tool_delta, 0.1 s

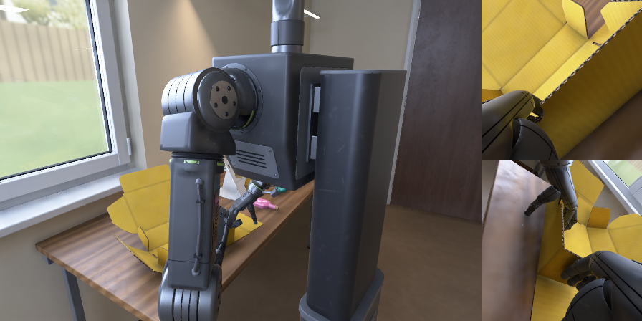R 2 505 882, 0 100 0, -94 0 -33, 79, tips 13 -6 104, 17 85 105, 4 85 105, -10 86 102, -23 84 88. L -126 540 746, -2 100 2, 70 3 -71, 79, tips 13 4 105, 16 -83 106, 2 -91 104, -11 -84 103, -23 -82 89. Base. Camera 552, 0 29 96, 100 1 0

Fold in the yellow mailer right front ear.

R510540498500500500501t501501500i501501500m500500499r500500500l500501500 L501502508497500501501t500504500i502497499m502508502r500498500l499497499 B500500500
